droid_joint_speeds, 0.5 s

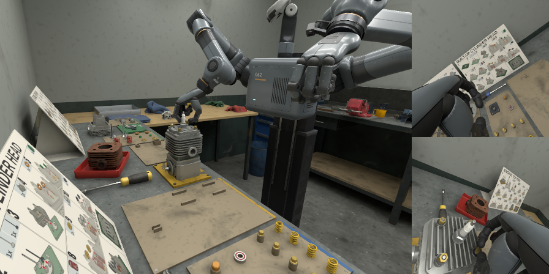R joints 128 47 -119 126 88 -77 142, 509 -78 180, 0 0 -100, 68 -74 0, 0, tips 17 34 106, 25 56 107, 6 44 67, -13 40 59. L joints 61 111 -46 121 93 -62 36, 538 375 318, 0 0 -100, -100 -1 0, 6, tips 17 -30 108, 25 -62 109, 6 -44 75, -13 -40 66. Torso joints 673. Base. Camera 977 584 379, -62 -73 -29, -77 64 4

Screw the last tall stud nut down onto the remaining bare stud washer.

[-0.07, -0.48, 0.06, -0.86, 1.17, -0.50, 0.96, 1.00, 0.001, 0.009, -0.002, -0.002, -0.010, -0.002, 0.000, 0.002, -0.006, 0.000, 0.004, -0.004, 0.00, 0.00, 0.00, 0.00, 0.00, 0.00, 0.00, 0.94, 0.000, 0.000, 0.000, 0.000, 0.000, 0.000, 0.000, 0.000, 0.000, 0.000, 0.000, 0.000, 0.000, 0.000, 0.000, 0.000]
